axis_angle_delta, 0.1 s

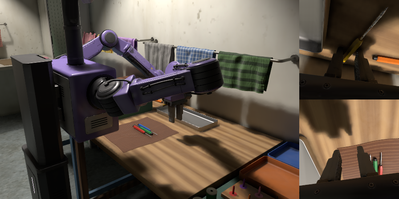R 409 -175 93, 1 0 -100, -100 1 -1, 34. L 674 162 18, 52 9 -85, -17 99 0, 26. Base. Camera -330 -939 536, 58 75 -32, 79 -62 -1

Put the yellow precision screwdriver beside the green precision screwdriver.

right position: 0.1 0.0 0.0; rotation: -0.14 0.99 -0.01 0.1
left position: 0.1 0.0 -0.3; rotation: 0.43 0.89 -0.15 0.1; gripper: 2.3
base: 0.0 0.0 0.0
